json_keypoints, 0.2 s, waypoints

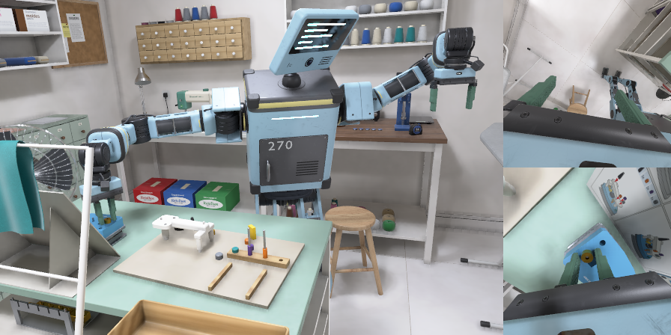R 403 -639 963, 0 1 -100, 65 -76 -1, 29. L 315 485 1226, 0 0 -100, 0 -100 0, 110. Base. Camera 1521 -241 1460, -95 5 -31, 7 100 -5
{"right": {"points": [402.8, -640.2, 1082.8, 387.0, -620.9, 962.9, 418.3, -657.9, 962.6]}, "left": {"points": [314.9, 484.8, 1345.8, 315.5, 419.8, 1225.8, 315.2, 549.8, 1225.8]}, "base": [0.0, 0.0, 0.000]}

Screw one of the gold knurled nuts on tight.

{"right": {"points": [402.1, -639.8, 1083.8, 379.8, -630.9, 963.7, 425.4, -647.7, 963.8]}, "left": {"points": [314.7, 484.7, 1345.7, 315.3, 419.8, 1225.7, 315.1, 549.8, 1225.7]}}
